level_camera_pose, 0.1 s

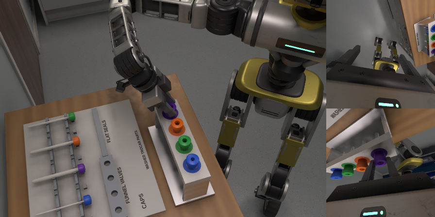R 20 755 600, 51 86 3, -6 0 100, 33. L 415 529 418, 0 100 0, -93 0 37, 110. Base. Camera 910, 0 79 62, 100 0 0
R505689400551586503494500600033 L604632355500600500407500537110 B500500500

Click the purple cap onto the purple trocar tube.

R505688400550587503494500600000 L604632354500600500407500537110
